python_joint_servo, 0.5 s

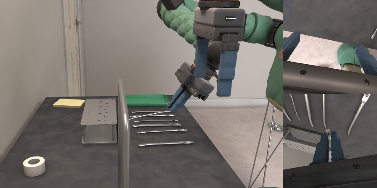R joints 103 -2 -99 98 71 -93 78, 683 284 98, 53 -14 -84, -30 89 -34, 7. L joints 82 72 -57 102 93 -116 30, 686 564 253, 0 0 -100, 0 -100 0, 110. Torso joints 509. Camera 863 1027 374, -11 -95 -30, -99 11 2
right.servo_j([1.792, -0.041, -1.735, 1.711, 1.232, -1.615, 1.353])
right.gripper.move(0.007)
left.servo_j([1.431, 1.257, -0.986, 1.778, 1.616, -2.018, 0.518])
left.gripper.move(0.110)
torso.move(0.509)

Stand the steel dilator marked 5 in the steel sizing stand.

right.servo_j([1.926, -0.048, -1.798, 1.637, 1.278, -1.635, 0.752])
right.gripper.move(0.000)
